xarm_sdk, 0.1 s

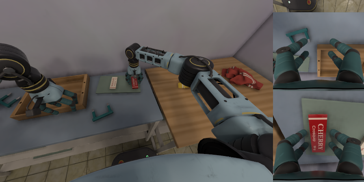R 580 -95 34, 0 0 -100, 10 100 0, 54, tips 18 -35 131, 19 35 131, -19 35 131, -19 -35 131. L 368 242 161, 0 0 -100, 0 100 0, 52, tips 19 34 131, 19 -34 131, -19 -34 131, -19 34 131. Base. Camera 127 -14 509, 60 -13 -79, -21 -98 0
right.set_servo_cartesian([580.4, -94.9, 33.8, -179.8, -0.2, 174.5])
right.set_gripper_position(408)
right.move_thumb(18.5, -34.8, 131.0)
right.move_index(18.6, 35.0, 131.3)
right.move_middle(-18.6, 35.1, 131.2)
right.move_ring(-18.6, -34.7, 130.7)
left.set_servo_cartesian([367.8, 242.1, 160.8, -179.9, -0.2, 179.8])
left.set_gripper_position(396)
left.move_thumb(18.6, 34.2, 130.8)
left.move_index(18.6, -34.0, 131.0)
left.move_middle(-18.6, -34.0, 131.0)
left.move_ring(-18.6, 34.0, 131.0)
base.move(0.0, 0.0, 0.0)

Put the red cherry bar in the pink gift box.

right.set_servo_cartesian([580.4, -94.9, 24.1, -179.8, -0.1, 174.5])
right.set_gripper_position(410)
right.move_thumb(18.4, -35.0, 131.0)
right.move_index(18.6, 35.4, 131.3)
right.move_middle(-18.6, 35.5, 131.3)
right.move_ring(-18.6, -34.4, 130.8)
left.set_servo_cartesian([367.8, 242.0, 160.8, -180.0, -0.2, 179.8])
left.set_gripper_position(399)
left.move_thumb(18.6, 33.9, 130.8)
left.move_index(18.6, -34.9, 131.1)
left.move_middle(-18.6, -34.3, 131.0)
left.move_ring(-18.6, 34.6, 131.0)
base.move(0.1, -0.1, 0.0)
